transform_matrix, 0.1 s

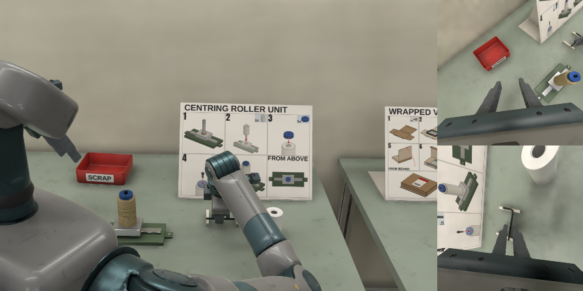R 709 24 850, 43 25 -87, -75 -43 -50, 15. L 547 424 1008, 48 -5 -88, -9 -100 0, 50. Base. Camera -300 -517 1625, 79 43 -43, 49 -87 3
right matrix: 0.498 -0.753 0.430 0.709 -0.867 -0.433 0.247 0.024 0.000 -0.496 -0.869 0.850; gripper: 0.015
left matrix: 0.872 -0.090 0.480 0.547 -0.078 -0.996 -0.047 0.424 0.482 0.003 -0.876 1.008; gripper: 0.050
base: 0.000 0.000 0.000

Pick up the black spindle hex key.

right matrix: 0.498 -0.752 0.432 0.712 -0.867 -0.432 0.247 0.026 0.001 -0.497 -0.868 0.841
left matrix: 0.873 -0.090 0.480 0.547 -0.077 -0.996 -0.047 0.424 0.482 0.004 -0.876 1.008
